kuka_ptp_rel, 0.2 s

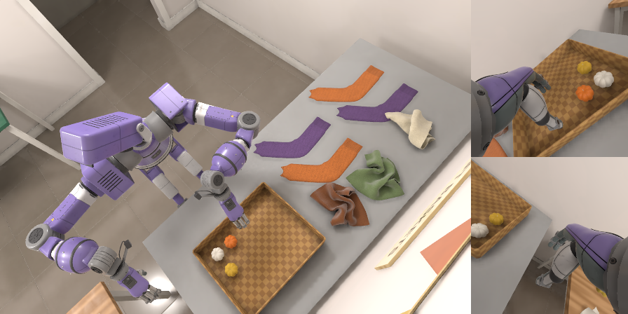R joints -31 97 70 118 75 -67 39, 491 -342 212, 0 0 -100, 100 0 0, 75, tips 16 2 124, 22 91 125, 4 92 125, -12 92 122. L joints 105 36 -72 116 49 -88 64, 530 54 155, 1 0 -100, -99 16 -1, 75, tips 15 -2 124, 21 -92 126, 4 -92 125, -12 -92 122. Torso joints 385. Base. Camera 887 25 1311, -42 17 -89, 68 71 -19

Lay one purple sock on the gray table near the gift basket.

R: PTP_REL {A1 -0.01, A2 -0.01, A3 0.00, A4 -0.06, A5 0.03, A6 0.03, A7 -0.06}
R: GRIP(74.7)
L: PTP_REL {A1 0.11, A2 4.78, A3 2.15, A4 3.39, A5 2.11, A6 -1.33, A7 -0.02}
L: GRIP(74.5)
